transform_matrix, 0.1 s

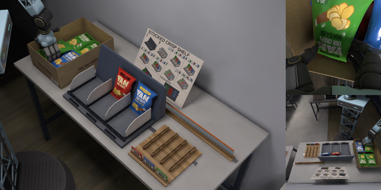R 251 505 93, -12 16 -98, 56 -81 -20, 98, tips 0 -61 176, 30 60 178, 0 60 178, -30 60 178. Base. Camera 553 -1256 1472, 11 69 -72, 99 -16 0
matrix: 0.821 0.559 -0.117 0.251 0.571 -0.805 0.161 0.505 -0.004 -0.199 -0.980 0.093; gripper: 0.098; thumb: 0.000 -0.061 0.176; index: 0.030 0.060 0.178; middle: 0.000 0.060 0.178; ring: -0.030 0.060 0.178
base: 0.000 0.000 0.000

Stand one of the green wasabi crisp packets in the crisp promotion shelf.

matrix: 0.818 0.565 -0.107 0.249 0.575 -0.805 0.146 0.507 -0.004 -0.181 -0.983 0.093; gripper: 0.112; thumb: 0.000 -0.070 0.176; index: 0.030 0.068 0.178; middle: 0.000 0.068 0.178; ring: -0.030 0.068 0.178
